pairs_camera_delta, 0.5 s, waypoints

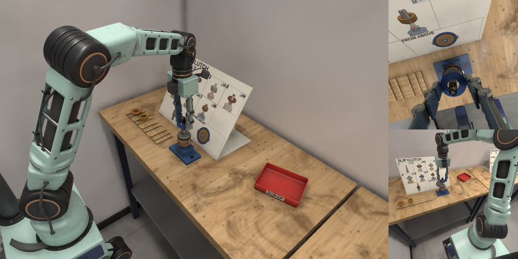R -37 -32 960, 0 79 62, 61 48 -62, 50. Base. Camera 722, 0 -79 -61

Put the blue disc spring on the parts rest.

position x=-19 y=-58 z=-21 rotation rx=+0.0 ry=+0.0 rz=+0.0 grip=-9 | base forward=+0 left=+0 turn_left=+0.0
